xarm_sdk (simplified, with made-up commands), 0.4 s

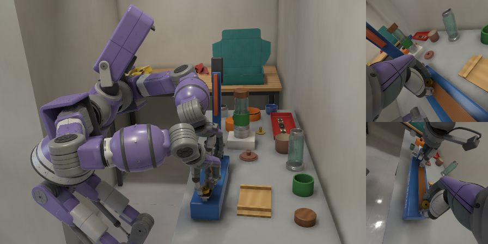R 547 -263 99, 0 0 -100, 31 95 0, 28, tips 15 25 125, 24 68 126, 6 69 125, -10 40 66. L 524 -65 98, 0 0 -100, -24 -97 0, 28, tips 15 -25 124, 24 -68 126, 6 -68 125, -10 -40 66. Base. Camera 828 -1176 682, -32 87 -37, 95 32 -6
right.set_servo_cartesian([546.6, -263.5, 99.0, 179.8, 0.0, 161.8])
right.set_gripper_position(252)
right.move_thumb(14.9, 25.1, 124.6)
right.move_index(24.2, 68.3, 125.5)
right.move_middle(6.4, 68.7, 125.1)
right.move_ring(-9.7, 40.0, 66.0)
left.set_servo_cartesian([524.3, -65.4, 98.1, -179.9, 0.0, -14.0])
left.set_gripper_position(248)
left.move_thumb(15.3, -25.0, 124.4)
left.move_index(24.2, -67.8, 125.7)
left.move_middle(6.4, -68.0, 125.2)
left.move_ring(-9.9, -40.1, 65.7)
base.move(0.0, 0.0, 0.0)

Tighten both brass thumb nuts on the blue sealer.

right.set_servo_cartesian([546.5, -263.5, 98.9, 179.8, 0.0, 159.5])
right.set_gripper_position(152)
right.move_thumb(14.9, 31.1, 124.5)
right.move_index(23.2, 62.3, 125.5)
right.move_middle(6.4, 63.7, 125.1)
right.move_ring(-9.7, 40.7, 66.1)
left.set_servo_cartesian([524.4, -65.5, 98.0, -179.9, 0.0, -16.8])
left.set_gripper_position(66)
left.move_thumb(15.3, -30.0, 124.4)
left.move_index(23.2, -61.9, 125.7)
left.move_middle(6.4, -63.0, 125.2)
left.move_ring(-9.9, -40.0, 65.5)
base.move(0.1, -0.1, 0.0)
